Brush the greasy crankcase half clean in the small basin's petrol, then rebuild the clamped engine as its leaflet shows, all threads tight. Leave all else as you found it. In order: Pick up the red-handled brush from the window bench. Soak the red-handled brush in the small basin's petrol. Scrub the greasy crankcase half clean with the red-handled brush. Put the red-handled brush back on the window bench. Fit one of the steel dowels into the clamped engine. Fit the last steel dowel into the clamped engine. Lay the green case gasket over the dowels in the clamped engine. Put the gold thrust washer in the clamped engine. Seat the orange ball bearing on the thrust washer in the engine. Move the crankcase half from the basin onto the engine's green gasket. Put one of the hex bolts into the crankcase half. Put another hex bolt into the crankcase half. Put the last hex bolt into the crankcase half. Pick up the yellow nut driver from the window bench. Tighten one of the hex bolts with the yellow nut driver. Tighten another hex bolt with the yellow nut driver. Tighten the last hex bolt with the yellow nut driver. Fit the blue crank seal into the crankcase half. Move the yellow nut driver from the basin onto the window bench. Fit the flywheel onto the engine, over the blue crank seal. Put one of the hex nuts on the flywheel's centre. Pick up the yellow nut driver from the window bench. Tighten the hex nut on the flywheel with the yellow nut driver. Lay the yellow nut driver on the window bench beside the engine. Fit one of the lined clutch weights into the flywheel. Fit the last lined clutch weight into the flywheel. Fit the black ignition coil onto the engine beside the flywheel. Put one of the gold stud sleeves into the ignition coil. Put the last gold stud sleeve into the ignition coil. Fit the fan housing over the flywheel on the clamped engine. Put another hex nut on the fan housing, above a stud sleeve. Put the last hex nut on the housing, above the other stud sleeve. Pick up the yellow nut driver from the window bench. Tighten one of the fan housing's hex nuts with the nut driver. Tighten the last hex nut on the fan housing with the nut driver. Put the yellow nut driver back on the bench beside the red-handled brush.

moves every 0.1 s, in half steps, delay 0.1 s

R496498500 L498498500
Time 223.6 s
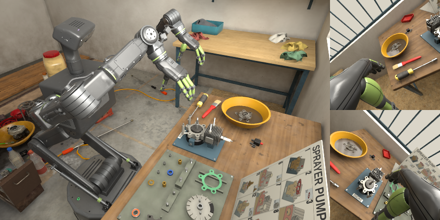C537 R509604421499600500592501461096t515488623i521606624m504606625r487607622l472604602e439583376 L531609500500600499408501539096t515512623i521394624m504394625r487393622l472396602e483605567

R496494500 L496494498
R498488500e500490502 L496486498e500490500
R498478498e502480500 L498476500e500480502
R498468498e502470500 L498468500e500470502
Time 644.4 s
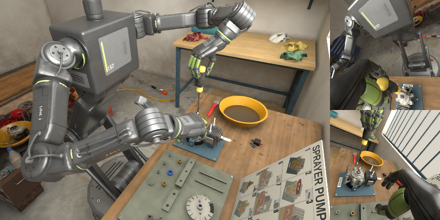C537 R519614372516594531583470547046t515516624i523577625m506577625r490540566l479539559e423605339 L533588425500600500599500512023t514473624i520435625m504434626r487440621l472438609e545556495

L498496502496438502500t504465485i500525489e499494564
L498496502498436500500
L496496502498436500500
L496496502498438500500
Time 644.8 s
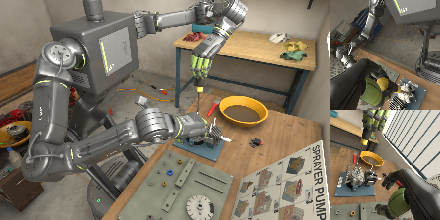C537 R519614372516594531583470547046t515516624i523577625m506577625r490540566l479539559e423605339 L533587425500600499582501557023t514473624i521435625m504434626r487440621l472438609e545555509

L498496502498438500500
L498496502498436500500e489482547
L496496502498438500500
L496496500498444500500
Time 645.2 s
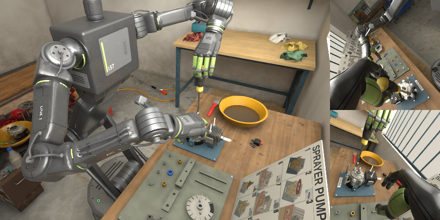C537 R520614372516594531583470547046t515516624i523577625m506577625r490540566l479539559e423605339 L532587425501600498546501589023t514473624i521435625m504434626r487440621l472438609e543552520

L496498500498452500500e490478521
L498496502498472500500
hold
Lt505465485i499524490
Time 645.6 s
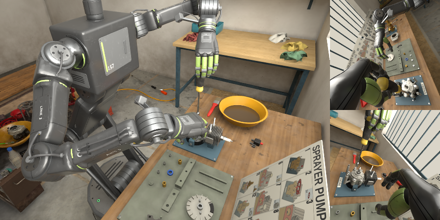C537 R519614372516594531583470547046t515516624i523577625m506577625r490540566l479539559e424605339 L532587424502600497514503599023t514473624i521435625m504434626r487440621l472438609e541548525

hold
L498500502500498500500
L498506500504482500500
L500510500508470501500
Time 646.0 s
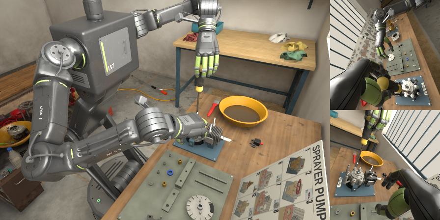C537 R520614372516594531583470547046t515516624i523577625m506577625r490540566l479539559e424605339 L532587424502600497513503599022t515473624i525437625m505434626r487440621l472438609e541548525

L500508500
L498504500502502498500t505465485i494522491m500515493
L498502502500512500500
L500500502498514500500e500502500
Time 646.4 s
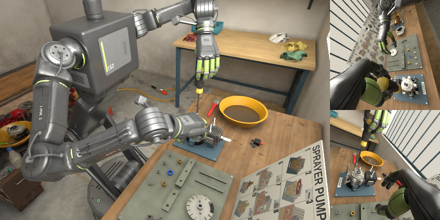C537 R519614372516594531583470547046t515516624i523577625m506577625r490540566l479539559e424605339 L532589424502600501501499600023t515473624i524436625m504434625r487440621l472438609e541546523

Li500524490m501513495
L498496504500502500500
hold
L498498502
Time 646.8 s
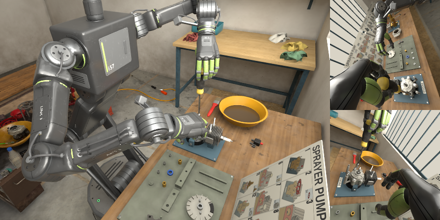C537 R520614372516594531583470547046t515516624i523577625m506577625r490540566l479539559e424605339 L532589424502600500507500600022t517473624i524436625m503435625r487440621l472438609e541547524

hold
hold
hold
L498498500
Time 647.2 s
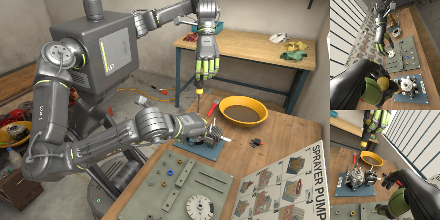C537 R520614372516594531583470547046t515516624i523577625m506577625r490540566l479539559e424605339 L532589424502600500507500600022t517473624i525437625m503435625r487440621l472438609e541547523

hold
hold
hold
L498494504500488500500
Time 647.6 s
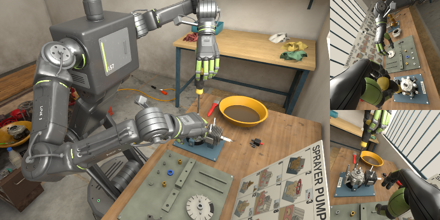C537 R519614372516594531583470547046t515516624i523577625m506577625r490540566l479539559e424605339 L532590424502600500507500600022t517473624i525437625m503435625r487440621l472438609e541547523

L500490504500480500500
L500492504500492500500
L498498504500506498500
L500502502500512500500
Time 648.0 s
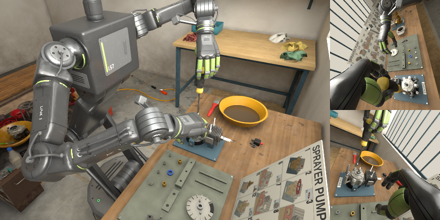C537 R519614372516594531583470547046t515516624i523577625m506577625r490540566l479539559e424605339 L533588424502600500500500600022t517473624i525437625m503435625r487440621l472438609e541545524

L500502502500512500500
L498498502500508500500
Lt502465485i495524489m502513494
L498498502
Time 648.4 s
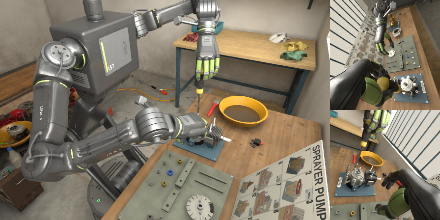C537 R520614372516594531583470547046t515516624i523577625m506577625r490540566l479539559e424605339 L533589424502600500507499600022t517473624i525437625m503435625r487440621l472438609e541547524

hold
L498498502500498500500i504524491
L496494502500488500500
L494492499500480500500t501464485i501525490
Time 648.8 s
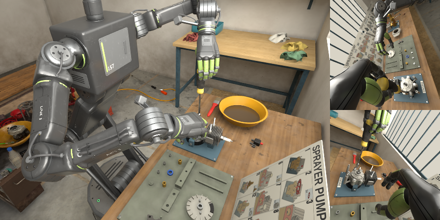C537 R519614372516594531583470547046t515516624i523577625m506577625r490540566l479539559e424605339 L533589424502600500507499600023t517473624i519435625m503435625r487440621l472438609e541547524

L494494499500492500500
L496500502500506498500
L498502504500512500500
L498500504498514500500
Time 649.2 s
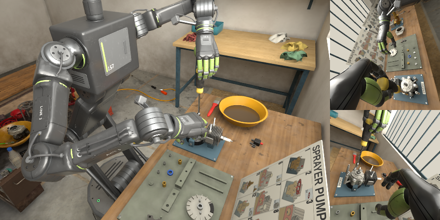C537 R519614372516594531583470547046t515516624i523577625m506577625r490540566l479539559e424605339 L532589424502600501501499600023t516473624i518435625m503435625r487440621l472438609e541546523

hold
L500498502500502500500t501464485
hold
hold
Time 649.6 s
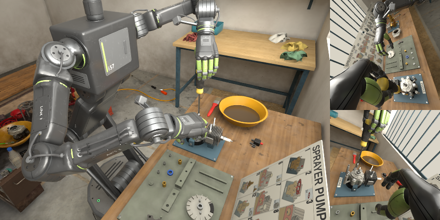C537 R520614372516594531583470547046t515516624i523577625m506577625r490540566l479539559e424605339 L532589424502600500508500600023t516473624i518436625m503435625r487440621l472438609e541547524

L494498503500504500500
L491500505500508500500
L494500503500510500500
L496500502500510500500
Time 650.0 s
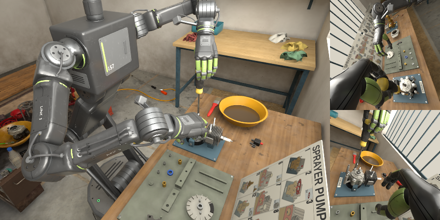C537 R519614372516594531583470547046t515516624i523577625m506577625r490540566l479539559e424605339 L531590425502600500511499599023t515474624i518436625m503435625r487440621l472438609e541548524

L498500502500508500500t501464485m501512495
L498500502500508500500
L498500504500508500500
L498500504500508500500
